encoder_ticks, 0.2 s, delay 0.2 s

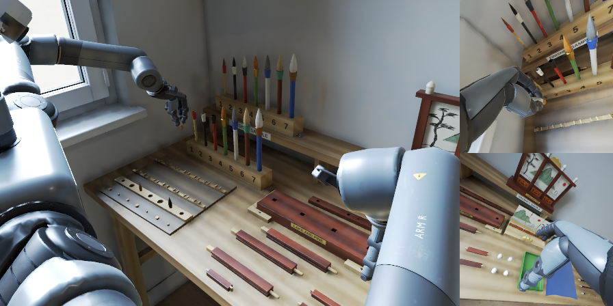R joints 40 93 -31 112 -103 63 -144, 538 -279 262, 0 0 -100, 100 0 0, 96, tips 17 -13 122, 29 106 123, 6 107 125, -18 107 121. L joints 69 112 -88 95 -97 40 -136, 513 549 194, 2 -1 -100, -82 -57 -1, 4, tips 17 -38 123, 25 -60 124, 6 -56 124, -14 -43 57. Torso joints 649. Base. Camera 113 -542 711, 41 77 -49, 87 -49 -5
2502,3102,1694,3322,878,2767,412,96,17,-13,122,29,106,123,6,107,125,-18,107,121,2829,3325,1047,3125,942,2501,498,4,17,-38,123,25,-60,124,6,-56,124,-14,-43,57,649,0,0,2048

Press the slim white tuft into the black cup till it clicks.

2501,3102,1694,3322,878,2766,412,96,17,-13,122,29,106,124,6,107,125,-18,107,121,2932,3200,1001,2947,1086,2514,404,0,18,-51,118,24,-52,122,6,-51,122,-13,-42,57,649,0,0,2048
